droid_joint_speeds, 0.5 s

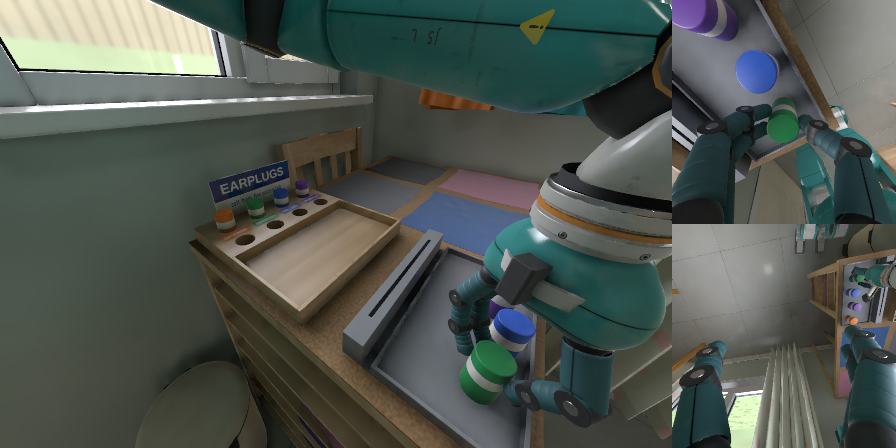R joints 118 74 -70 88 -64 114 137, 428 -270 465, 0 0 -100, 0 100 0, 126, tips 0 -75 146, 12 74 147, -12 74 147. L joints 83 38 -83 110 -103 79 -28, 358 40 56, -1 0 -100, -49 -87 0, 28, tips 0 24 146, 12 -21 147, -12 -22 148. Torso joints 481. Base. Head 46 31. Camera 171 64 278, 59 61 -52, 72 -70 0

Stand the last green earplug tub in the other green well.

[0.00, 0.00, 0.00, 0.00, 0.00, 0.00, 0.00, 0.00, 0.000, 0.000, 0.000, 0.000, 0.000, 0.000, 0.000, 0.000, 0.000, 0.00, 0.00, 0.00, 0.00, 0.00, 0.00, 0.00, 0.91, 0.000, -0.014, -0.005, 0.000, 0.007, -0.003, 0.000, 0.011, -0.004, 0.000, 0.000, 0.000, 0.000, 0.00, 0.00]
